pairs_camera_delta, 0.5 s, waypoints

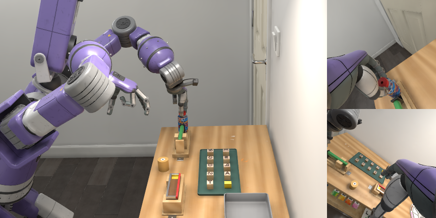R -112 6 1391, 8 92 39, 99 -4 -11, 96, tips 15 -12 123, 24 105 124, 6 106 125, -10 40 66. L 73 10 1711, 7 92 40, -14 40 -91, 19, tips 14 -29 124, 24 -62 125, 6 -63 125, -10 -43 56. Base. Camera 796, -8 -92 -39

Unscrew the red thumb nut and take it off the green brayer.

R: thumb thumb_x=+0 thumb_y=+0 thumb_z=+0 index index_x=+0 index_y=+0 index_z=+0 middle middle_x=-1 middle_y=+0 middle_z=+0 ring ring_x=+0 ring_y=+0 ring_z=+0 | L: position x=+0 y=-1 z=+0 rotation rx=+0.3 ry=+3.3 rz=+1.3 grip=+5 thumb thumb_x=+0 thumb_y=+2 thumb_z=+0 index index_x=+0 index_y=-3 index_z=+1 middle middle_x=+0 middle_y=-3 middle_z=+1 ring ring_x=+0 ring_y=+0 ring_z=+0 | base forward=+0 left=+0 turn_left=+0.0
